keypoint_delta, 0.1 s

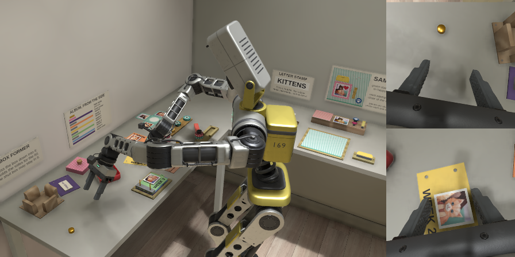R -232 988 1421, -57 82 10, 17 0 99, 67. L -362 904 1052, -41 83 -39, -68 0 73, 66. Base. Camera 1007, 1 50 86, 100 -3 0

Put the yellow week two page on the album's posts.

R500500500502500515497500485 L500500500
